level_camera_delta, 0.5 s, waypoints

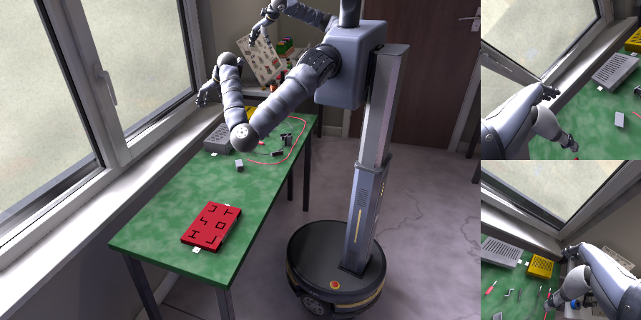R 69 393 1654, 0 100 0, -80 0 60, 96, tips 15 -12 123, 21 106 124, 4 106 125, -13 107 122, -28 104 102. L -147 518 1221, 0 100 0, 80 0 -60, 96, tips 15 12 123, 21 -106 124, 4 -106 125, -13 -107 122, -28 -104 102. Base. Camera 892, -4 55 84, 100 8 0

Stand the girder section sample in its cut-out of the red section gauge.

R500500500500500500500 L500500499500500500500 B500500388
